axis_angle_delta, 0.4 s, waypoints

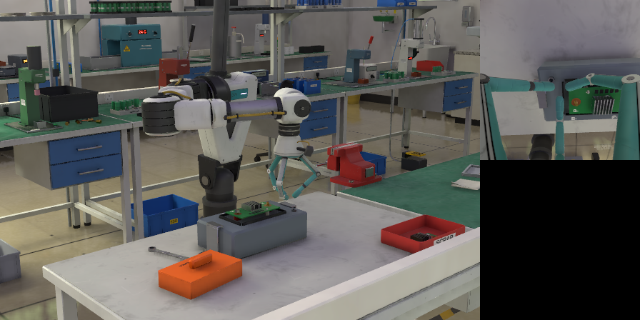R 455 -181 103, 0 0 -100, -63 -78 1, 22, tips 0 -17 168, 15 9 167, -15 8 167. Base. Camera 1605 -1598 671, -67 71 -23, 73 68 -1

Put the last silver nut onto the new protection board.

position: 0.7 1.8 -4.6; rotation: 0.97 -0.13 0.21 0.6; thumb: 0.0 0.0 0.0; index: 0.0 0.0 0.0; middle: 0.0 0.0 0.0
base: 0.0 0.0 0.0
